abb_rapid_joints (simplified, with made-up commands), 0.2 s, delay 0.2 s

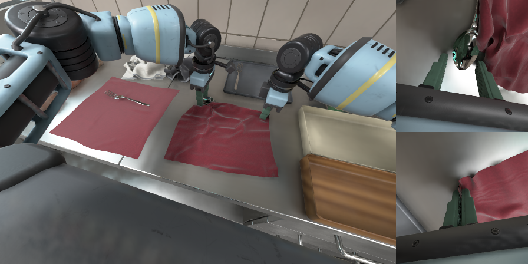R joints 117 20 -87 76 88 -91 -28, 588 -96 20, 0 1 -100, -100 10 0, 2. L joints 128 21 -107 72 -78 80 -46, 609 133 18, 0 0 -100, -100 9 0, 45. Torso joints 381. Base. Head 17 54. Camera 193 22 393, 56 17 -81, 30 -95 0
T_ROB_R: MoveAbsJ [116.6,19.9,-87.0,76.1,87.7,-90.9,-28.3], v10, fine, tool0;
T_ROB_R: g_MoveTo 2.4;
T_ROB_L: MoveAbsJ [127.8,20.6,-106.7,71.8,-77.5,80.1,-46.3], v10, fine, tool0;
T_ROB_L: g_MoveTo 44.6;
Set_torso [380.9];
Set_base [0.0,0.0,0.0];
Set_head [17.3,54.4];

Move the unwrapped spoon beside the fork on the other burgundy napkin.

T_ROB_R: MoveAbsJ [116.8,19.9,-87.0,76.2,87.7,-91.0,-28.3], v10, fine, tool0;
T_ROB_R: g_MoveTo 1.5;
T_ROB_L: MoveAbsJ [128.1,19.5,-106.9,71.4,-77.1,79.8,-45.6], v30, fine, tool0;
Set_torso [379.8];
Set_base [0.1,0.1,0.0];
